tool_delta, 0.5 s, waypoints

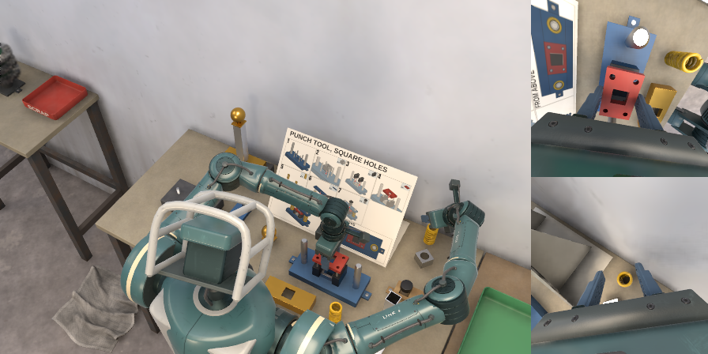R 433 1303 983, -15 78 60, 97 0 24, 54. L 119 1319 860, -1 100 1, -53 0 -85, 56. Base. Camera 1429, -4 75 66, 100 5 0

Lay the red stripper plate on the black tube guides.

R500500500 L500501520500500500490
